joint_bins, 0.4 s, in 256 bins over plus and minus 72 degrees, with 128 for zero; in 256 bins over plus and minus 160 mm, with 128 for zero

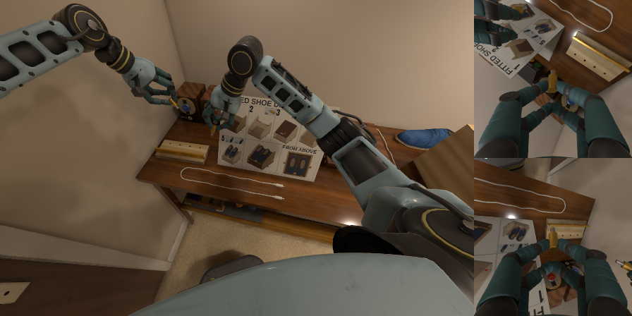R joints 66 29 -48 97 72 -96 -16, 534 -71 248, 22 36 -91, 28 87 41, 6, tips 18 -10 130, 19 12 131, -19 5 127, -19 -5 127. L joints 109 23 -102 62 -57 66 124, 631 52 307, 22 -48 -85, 6 87 -48, 6, tips 18 10 129, 19 -12 130, -19 -5 128, -19 4 128. Torso joints 753. Base. Camera 127 -22 592, 58 -17 -80, -29 -96 0

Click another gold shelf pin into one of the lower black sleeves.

128 128 128 127 128 128 128 0 128 128 128 128 128 128 128 128 128 128 128 128 143 137 129 140 131 131 149 0 128 128 128 128 128 128 128 128 128 128 128 128 128 128 128 128
